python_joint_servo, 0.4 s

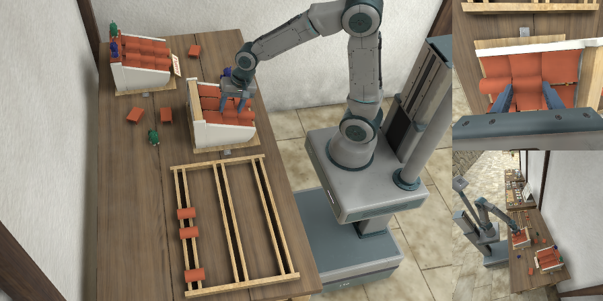R joints 40 8 10 124 9 36 57, 439 -193 108, 24 -1 -97, 97 -5 24, 53. Torso joints 409. Base. Camera 690 795 1169, -14 -60 -79, -97 23 1
arm.servo_j([0.701, 0.143, 0.183, 2.162, 0.149, 0.624, 0.987])
arm.gripper.move(0.053)
torso.move(0.409)
base.move(0.000, 0.000, 0.000)

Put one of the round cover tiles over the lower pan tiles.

arm.servo_j([0.701, 0.143, 0.183, 2.163, 0.150, 0.623, 0.987])
arm.gripper.move(0.068)
